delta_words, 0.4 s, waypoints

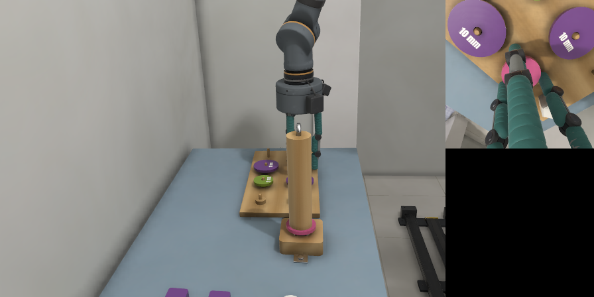R 142 447 921, -1 100 0, -99 -1 12, 50. Base. Camera 476, -4 39 92, 100 9 0

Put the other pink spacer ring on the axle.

R up 22 near 2 close 2
